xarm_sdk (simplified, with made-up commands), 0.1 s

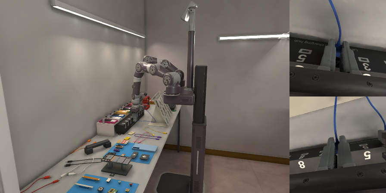R 403 -114 932, -24 0 -97, 0 100 0, 10. L 419 13 856, 4 0 -100, 0 100 0, 14. Base. Camera -156 1556 1408, 29 -94 -20, -96 -30 -1
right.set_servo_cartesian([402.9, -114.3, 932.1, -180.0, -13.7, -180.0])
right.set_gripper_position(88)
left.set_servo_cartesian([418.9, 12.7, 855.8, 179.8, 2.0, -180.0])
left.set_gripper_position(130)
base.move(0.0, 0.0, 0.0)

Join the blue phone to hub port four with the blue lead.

right.set_servo_cartesian([402.2, -114.4, 932.4, -180.0, -13.7, -180.0])
right.set_gripper_position(4)
left.set_servo_cartesian([434.3, 12.7, 856.5, 179.9, 2.5, -179.8])
left.set_gripper_position(0)
base.move(-0.2, 0.0, 0.0)
